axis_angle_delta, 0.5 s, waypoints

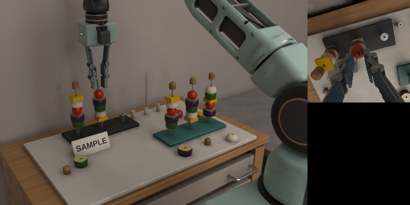R 692 80 182, 4 0 -100, 6 -100 0, 22. Base. Camera -242 476 517, 78 -50 -37, -54 -84 0

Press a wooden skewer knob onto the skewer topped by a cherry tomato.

position: -5.3 -5.0 5.7; rotation: -0.05 -0.80 0.60 2.6; gripper: 3.3
base: 0.0 0.0 0.0
